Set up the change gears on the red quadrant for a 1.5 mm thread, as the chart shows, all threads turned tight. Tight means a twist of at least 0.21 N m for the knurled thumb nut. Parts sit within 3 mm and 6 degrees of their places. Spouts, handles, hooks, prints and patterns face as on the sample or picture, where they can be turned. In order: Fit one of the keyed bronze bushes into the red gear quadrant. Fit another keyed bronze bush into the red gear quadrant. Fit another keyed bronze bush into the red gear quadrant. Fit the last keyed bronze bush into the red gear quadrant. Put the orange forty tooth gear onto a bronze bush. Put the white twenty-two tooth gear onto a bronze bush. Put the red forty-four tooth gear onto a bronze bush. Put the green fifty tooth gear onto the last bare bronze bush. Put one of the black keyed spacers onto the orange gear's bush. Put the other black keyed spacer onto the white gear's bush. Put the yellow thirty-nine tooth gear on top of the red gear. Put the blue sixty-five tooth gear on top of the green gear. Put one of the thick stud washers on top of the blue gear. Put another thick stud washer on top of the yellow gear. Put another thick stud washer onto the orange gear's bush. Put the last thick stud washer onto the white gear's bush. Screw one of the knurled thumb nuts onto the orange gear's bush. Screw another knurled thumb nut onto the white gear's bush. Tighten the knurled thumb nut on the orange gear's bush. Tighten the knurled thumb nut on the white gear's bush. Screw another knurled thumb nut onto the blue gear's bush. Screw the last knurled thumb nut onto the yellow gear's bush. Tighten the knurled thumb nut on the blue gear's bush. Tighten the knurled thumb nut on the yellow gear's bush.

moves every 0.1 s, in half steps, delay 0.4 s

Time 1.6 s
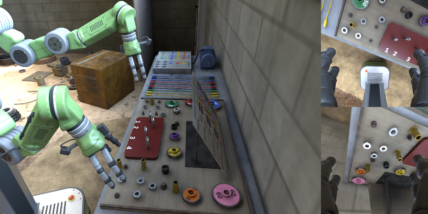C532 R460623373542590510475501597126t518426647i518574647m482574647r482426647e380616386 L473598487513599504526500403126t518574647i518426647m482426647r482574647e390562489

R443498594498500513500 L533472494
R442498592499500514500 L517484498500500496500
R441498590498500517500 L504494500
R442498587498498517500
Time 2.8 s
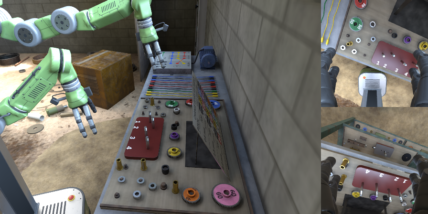C532 R428622425518598503475501597126t518426647i518574647m482574647r482426647e355602400 L492585483518598505525500403126t518574647i518426647m482426647r482574647e405541486

Re497484499
hold
L492496502
L490496503
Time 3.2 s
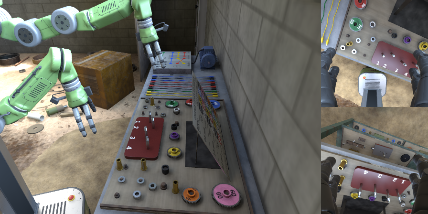C532 R428622425517598504475500597126t518426647i518574647m482574647r482426647e355601400 L492585483518598505525500403126t518574647i518426647m482426647r482574647e405541486

hold
hold
Re500488500
Re497486499 Le503500501 B504501496
B512503488
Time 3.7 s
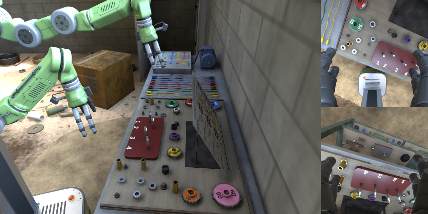C532 R427622425517598505475500597126t518426647i518574647m482574647r482426647e355601400 L491585483518598505525500403126t518574647i518426647m482426647r482574647e404541486

B522506478
B531508469
B539509461
B545510455
